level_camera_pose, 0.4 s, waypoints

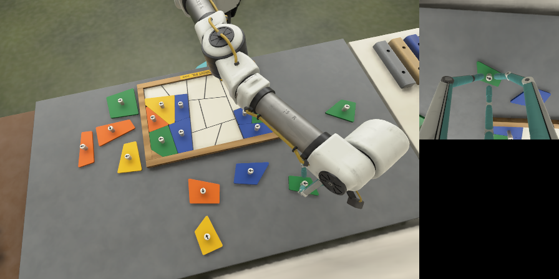R 264 652 130, 0 100 0, -97 0 25, 28, tips 0 -21 199, 18 10 199, -18 10 199. Base. Camera 700, -3 92 38, 100 4 0
R566663282500600500403500525028t500500500i500500500m500500500 B500500500

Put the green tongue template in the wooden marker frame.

R566669283500600500403500525028
